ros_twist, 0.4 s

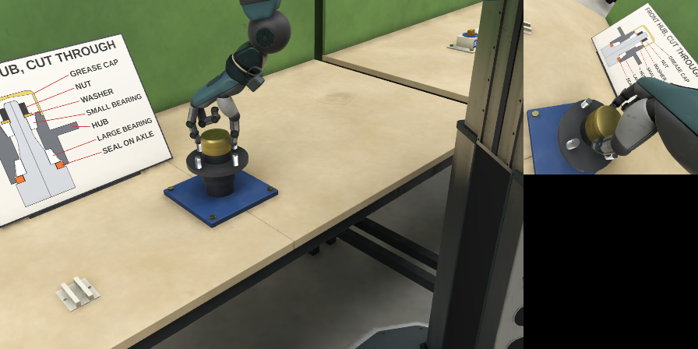R 455 -141 131, 0 0 -100, 93 -37 0, 36, tips 13 12 124, 16 81 125, 7 45 62. Base. Camera 496 824 599, -12 -86 -50, -99 16 -5

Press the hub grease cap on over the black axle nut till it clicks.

twist: {linear: {x: 0.001, y: 0.000, z: 0.097}, angular: {x: 0.00, y: 0.00, z: 0.00}}
gripper: {position: 0.064}
thumb: {thumb_x: 0.005, thumb_y: -0.047, thumb_z: -0.003}
index: {index_x: 0.000, index_y: 0.043, index_z: 0.001}
middle: {middle_x: 0.000, middle_y: -0.002, middle_z: 0.018}
cmd_vel: {linear: {x: 0.000, y: 0.000}, angular: {z: 0.000}}
